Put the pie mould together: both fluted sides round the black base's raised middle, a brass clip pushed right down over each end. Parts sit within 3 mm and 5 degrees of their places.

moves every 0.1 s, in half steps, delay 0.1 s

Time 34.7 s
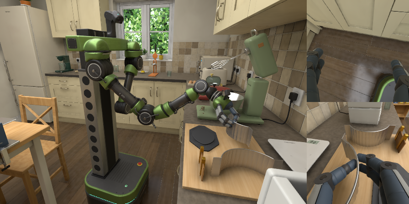C519 R574570402503547412400495494000t500492644i512505646m488505646e484593466 L504672609556581518499523403126t500575645i512426647m488426647e439606539

R359502532
R360510529
R373514524
R399514519
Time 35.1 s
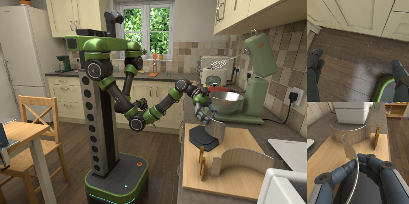C519 R551570407503547412400496494000t500492644i512505646m488505646e470605469 L504672609556581518499523403126t500575645i512426647m488426647e439606539

R433510512
R465506505
hold
hold
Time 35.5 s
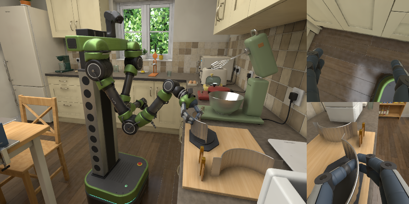C519 R540572409503547412400495494000t500492644i512505646m488505646e464608470 L504672609556581518499523403126t500575645i512426647m488426647e438606539

R498498501500502500500
hold
hold
R499510503500502500500
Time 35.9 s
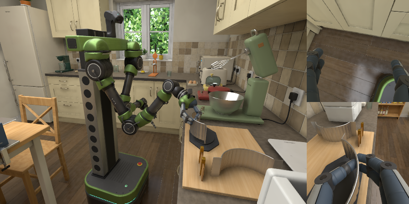C519 R540572409502547412400495495000t500492644i512505646m488505646e464608470 L504672609556581518499523403126t500575645i512426647m488426647e439606539

R501522504501504502500
R502528503501506502500
R507526503503506501500
R508520502
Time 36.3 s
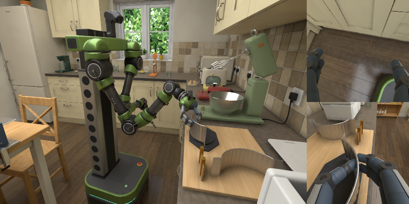C519 R540576409499547412400494498000t500492644i512505646m488505646e463609471 L504672609556581518499523403126t500575645i512426647m488426647e439606539

R509512499
R506504498
hold
hold
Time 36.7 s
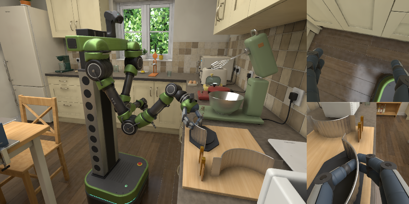C519 R542578409498548412400494499000t500492644i512505646m488505646e463609471 L504672609556581518499523403126t500575645i512426647m488426647e439606539

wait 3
Rt500513494i500488495m500488494
R499496503t500501500i500499500m500499500
Rt500498500i500501500m500501500
R498496501t500498500i500503500m500502500
Rt500497499i500503499m500503499
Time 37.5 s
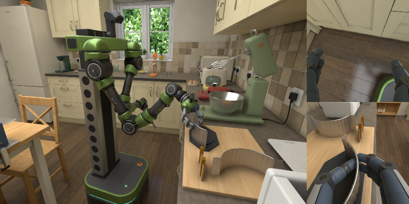C519 R542578409498548412400494499001t500489645i512507647m488507647e464609471 L504672609556581518499523403126t500575645i512426647m488426647e439606539

Rt500492500i500510500m500511500
Rt500482501i500518500m500520500
Rt500484501i500518500
R498490501i500513500
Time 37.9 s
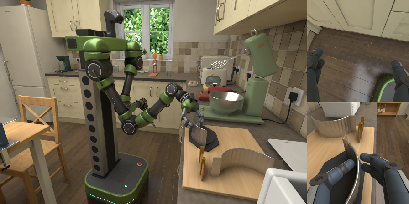C519 R542578409498548412400494499024t500478645i512519646m488520647e464609471 L504672609556581518499523403126t500575645i512426647m488426647e439606539

R498474501
R501446502498500497500
R510414500493500493500
R522394497488500486500
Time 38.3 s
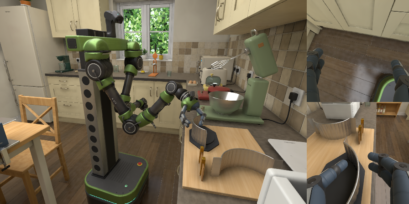C519 R542572409499547412400495499040t500471645i512528646m488528647e468606470 L504672609556581518499523403126t500575645i512426647m488426647e439606539

R538392491482500478500
R549400486477500470500
R552414481473500465500
R553426478471500462500
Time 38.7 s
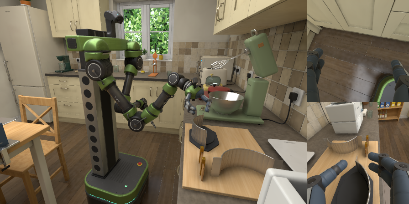C519 R549554407504538407400509499040t500471645i512528646m488528647e476601469 L504672609556581518499523403126t500575645i512426647m488426647e439606539

R551436475471500462500
R547444470473500461500
R547450465473498461500
R544454462473496461500
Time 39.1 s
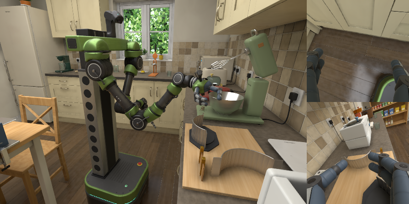C519 R558543402510521403405531496040t500471645i512528646m488528647e478599468 L504672609556581518499523403126t500575645i512426647m488426647e439606539

R544458458474494462500
R545460452472490463500
R544464445473486465500
R545468439472482466500
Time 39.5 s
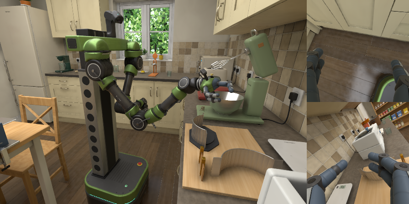C519 R567536394516502401414550487040t500471645i512528646m488528647e478598464 L504672609556581518499523403126t500575645i512426647m488426647e439606539

R544470430472476471500
R544474430474470477500
R541480433478468486500
R533484438482470491500
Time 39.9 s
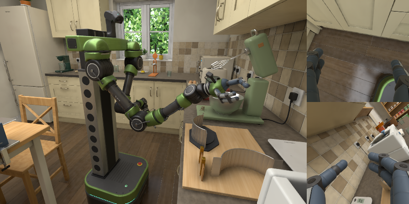C519 R575531382529484406427560467040t500471645i512528646m488528647e478595456 L504672609556581518499523403126t500575645i512426647m488426647e439606539

R527488445484470494500
R523492452486472500500
R521498456490472507500
R520502459491472511500
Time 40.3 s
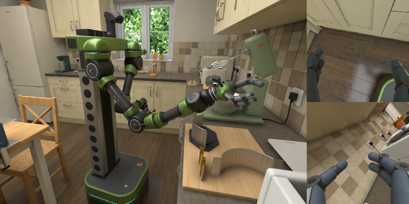C519 R581529373543474414436558450040t500471645i512528646m488528647e478593448 L504672609556581518499523403126t500575645i512426647m488426647e439606539

R519504457493470517500
R518508456492466523500
R513516459491464528500
R509522464491464533500
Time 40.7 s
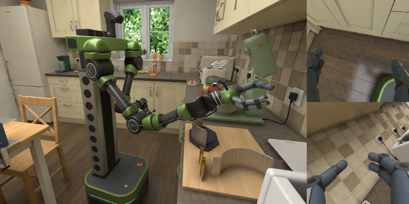C519 R585530365561475425440548436040t500471645i512528646m488528647e476589440 L504672609556581518499523403126t500575645i512426647m488426647e439606539

R505528472492466537500
R500530478494470541500
R493536486495472542500
R489538491495474542500
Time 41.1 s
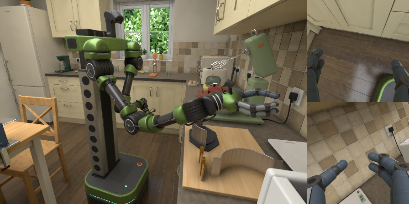C519 R586535360578487439445533423040t500471645i512528646m488528647e474585432 L504672609556581518499523403126t500575645i512426647m488426647e439606539

R483542497495476542500
R478544500495478545500
R475546505495478545500
R470546509495478545500
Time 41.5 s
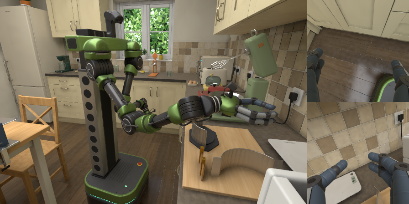C519 R584543360587507451450517415040t500471645i512528646m488528647e473582426 L504672609556581518499523403126t500575645i512426647m488426647e439606539

R466548511495480545500
R460548513495480545500
R457548515496480547500
R451548517496480547500
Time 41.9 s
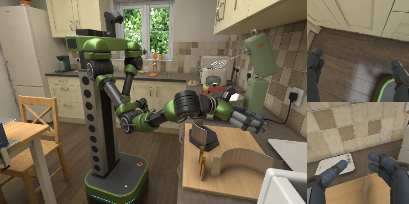C519 R578553362588528461459502409040t500471645i512528646m488528647e472579423 L504672609556581518499523403126t500575645i512426647m488426647e439606539

R448548519495482545500
R446550520495482545500
R453546516496486539500
R461538510499490530500
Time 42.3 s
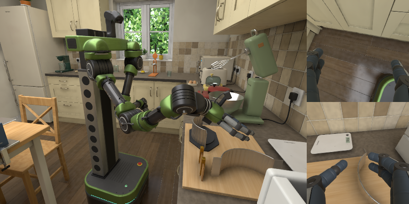C519 R569562365581550469470489405040t500471645i512528646m488528647e471578421 L504672609556581518499523403126t500575645i512426647m488426647e439606539

R476524507501494519500
hold
hold
hold
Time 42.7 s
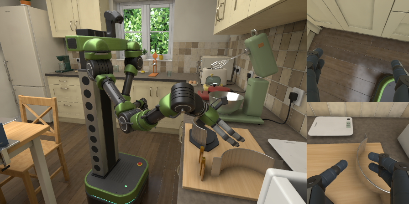C519 R565567365576559472475486404040t500471645i512528646m488528647e471577420 L504672609556581518499523403126t500575645i512426647m488426647e439606539

hold
R498498501
Rt500502500i500497500m500497500
R506512498t500504500i500496500m500495500
R513526498i500496500m500495500
R519542496497502499500t500504500i500496500m500495500
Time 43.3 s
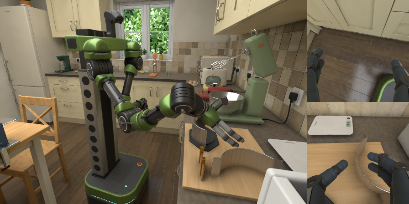C519 R566568365576559472475487404035t500473645i512525646m488525647e471577420 L504672609556581518499523403126t500575645i512426647m488426647e439606539

R521550495t500504500i500496500m500495500
R517550496t500504500i500496500m500495500
R512542499t500504500i500496500m500495500
R506528501t500504500i500496500m500495500
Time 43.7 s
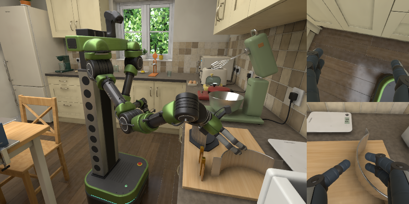C519 R569577364576558471474486404026t500478645i512521646m488520647e471579422 L504672609556581518499523403126t500575645i512426647m488426647e439606539

R501516502t500504500i500496500m500495500
Rt500504500i500496500m500495500
Rt500504500i500496500m500495500
Rt500504500i500496500m500495500
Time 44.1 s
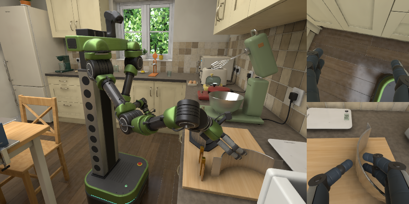C519 R570580363576558471474485404016t500482645i512517646m488514647e471580422 L504672609556581518499523403126t500575645i512426647m488426647e439606539

Rt500504500i500496500m500495500
Rt500504501i500496501m500495500
Rt500504501i500496501m500495500
Rt500504500i500495500m500494500
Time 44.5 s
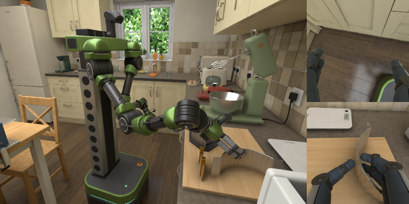C519 R570580363576558471474485404007t500487645i512512647m488509647e471580422 L504672609556581518499523403126t500575645i512426647m488426647e439606539

Rt500506500i500494500
Rt500501499i500494499m500499499
Rt500510496i500493497m500491496
Rt500520489i500485492m500482491
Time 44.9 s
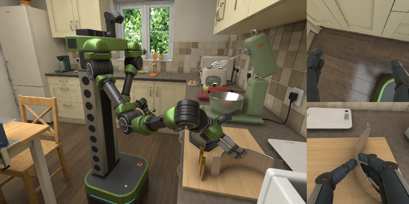C519 R570580363576558471474485404001t500489646i512508647m488507647e471580422 L504672609556581518499523403126t500575645i512426647m488426647e439606539

Rt500529481i500479487m500476486
Rt500527482
Rt500527483i500479488m500476486
hold
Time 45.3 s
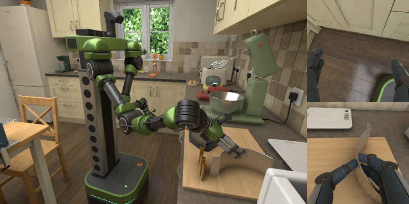C519 R570580363576558471474486404000t500492644i512507646m488505646e471580422 L504672609556581518499523403126t500575645i512426647m488426647e439606539

hold
R501496504
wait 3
R498486504500504500500
R499474506500510500500
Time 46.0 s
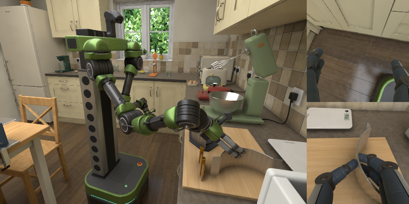C519 R570580364576558470474486405000t500492644i512507646m488505646e471580423 L504672609556581518499523403126t500575645i512426647m488426647e439606539

R506462508500524500500
R514456513500536500500
R521454520499544498500t500526485
R527454525499548498500
